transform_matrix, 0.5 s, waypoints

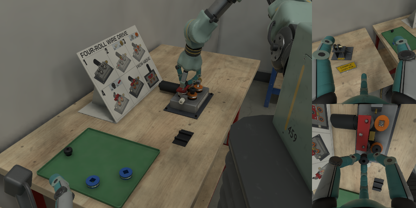R 249 -661 126, 12 -28 -95, -64 71 -29, 20, tips 0 -18 145, 15 9 145, -16 9 145. L 503 145 304, 69 -54 -47, -42 -84 35, 142, tips 0 82 147, 71 -41 147, -71 -41 147. Base. Camera 319 345 624, 4 -86 -51, -100 -5 0
right matrix: -0.757 -0.643 0.120 0.249 -0.647 0.711 -0.276 -0.661 0.092 -0.287 -0.954 0.126; gripper: 0.020; thumb: 0.000 -0.018 0.145; index: 0.015 0.009 0.145; middle: -0.016 0.009 0.145
left matrix: 0.585 -0.422 0.693 0.503 0.041 -0.838 -0.545 0.145 0.810 0.347 -0.472 0.304; gripper: 0.142; thumb: 0.000 0.082 0.147; index: 0.071 -0.041 0.147; middle: -0.071 -0.041 0.147
base: 0.000 0.000 0.000

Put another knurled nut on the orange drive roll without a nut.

right matrix: -0.736 -0.677 -0.001 0.187 -0.677 0.736 -0.006 -0.738 0.005 -0.003 -1.000 0.116; gripper: 0.005; thumb: 0.000 0.004 0.132; index: -0.013 -0.008 0.124; middle: 0.012 -0.006 0.126
left matrix: 0.585 -0.422 0.693 0.503 0.042 -0.837 -0.545 0.145 0.810 0.348 -0.472 0.305
